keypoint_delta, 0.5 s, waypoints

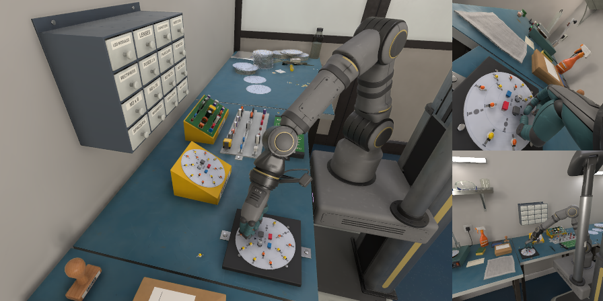R 64 474 349, 0 100 0, -59 0 -81, 0, tips 14 28 91, 16 44 92, 5 37 59. Base. Camera 488, 1 58 82, 100 -1 0

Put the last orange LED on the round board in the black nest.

R500500500504500506496500495t500495500i499509500m500500500
